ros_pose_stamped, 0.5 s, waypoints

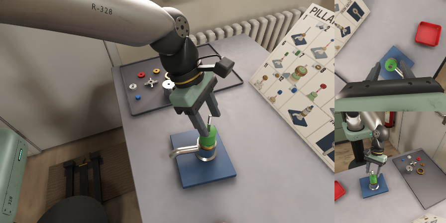R 674 -57 166, 28 -34 -90, -77 -64 0, 55. Base. Camera 527 -292 530, 13 63 -76, 95 -31 -9
pose: {position: {x: 0.6744, y: -0.0569, z: 0.1657}, orientation: {x: 0.882, y: -0.415, z: 0.203, w: 0.096}}
gripper: {position: 0.0552}
base: {forward: 0.0000, left: 0.0000, turn_left: 0.000}

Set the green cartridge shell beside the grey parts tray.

pose: {position: {x: 0.6741, y: -0.0568, z: 0.1231}, orientation: {x: 0.882, y: -0.415, z: 0.204, w: 0.096}}
base: {forward: 0.0000, left: 0.0001, turn_left: 0.000}
